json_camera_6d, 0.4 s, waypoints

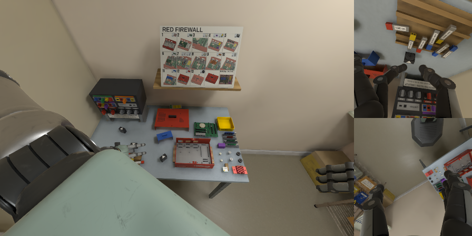R 410 176 279, 0 65 76, -83 -43 36, 126, tips 0 -75 145, 23 74 147, 0 74 147, -23 74 147. L -287 190 736, -3 17 99, -99 13 -5, 25, tips 0 22 145, 23 -102 129, 0 -21 147, -23 -102 129. Base. Camera 1656, 0 -64 -76
{"right": {"position": [0.410, 0.176, 0.279], "rotation": [-0.558, 0.631, -0.539, -0.830, -0.426, 0.360], "gripper": 0.126, "thumb": [0.000, -0.075, 0.145], "index": [0.023, 0.074, 0.147], "middle": [0.000, 0.074, 0.147], "ring": [-0.023, 0.074, 0.147]}, "left": {"position": [-0.287, 0.190, 0.736], "rotation": [0.138, 0.977, -0.161, -0.990, 0.131, -0.054], "gripper": 0.025, "thumb": [0.000, 0.022, 0.145], "index": [0.023, -0.102, 0.129], "middle": [0.000, -0.021, 0.147], "ring": [-0.023, -0.102, 0.129]}, "base": [0.000, 0.000, 0.000]}

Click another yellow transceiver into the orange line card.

{"right": {"position": [0.410, 0.176, 0.279], "rotation": [-0.558, 0.632, -0.538, -0.830, -0.426, 0.360], "gripper": 0.126, "thumb": [0.000, -0.075, 0.145], "index": [0.023, 0.074, 0.147], "middle": [0.000, 0.074, 0.147], "ring": [-0.023, 0.074, 0.147]}, "left": {"position": [-0.269, 0.237, 0.763], "rotation": [0.175, 0.972, -0.158, -0.983, 0.164, -0.082], "gripper": 0.025, "thumb": [0.000, 0.022, 0.145], "index": [0.023, -0.102, 0.129], "middle": [0.000, -0.021, 0.147], "ring": [-0.023, -0.103, 0.129]}, "base": [0.000, 0.000, 0.000]}
